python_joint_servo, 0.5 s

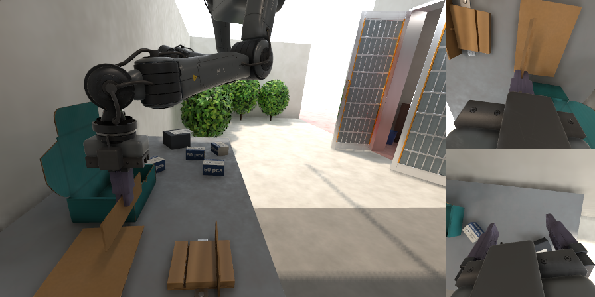R joints -25 24 -11 127 -12 -66 34, 374 -227 275, 53 3 -85, 5 -100 0, 94. L joints 5 6 28 77 -20 -84 67, 416 440 132, -1 0 -100, 97 -26 -1, 2. Torso joints 680. Base. Camera 360 835 362, -32 -89 -32, -94 33 5
right.servo_j([-0.445, 0.411, -0.185, 2.222, -0.207, -1.152, 0.595])
right.gripper.move(0.094)
left.servo_j([0.086, 0.096, 0.487, 1.344, -0.354, -1.461, 1.164])
left.gripper.move(0.002)
torso.move(0.680)
base.move(0.000, 0.000, 0.000)

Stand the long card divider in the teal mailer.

right.servo_j([-0.446, 0.411, -0.183, 2.223, -0.209, -1.152, 0.595])
left.servo_j([0.131, 0.046, 0.202, 1.327, -0.205, -1.467, 1.295])
left.gripper.move(0.000)
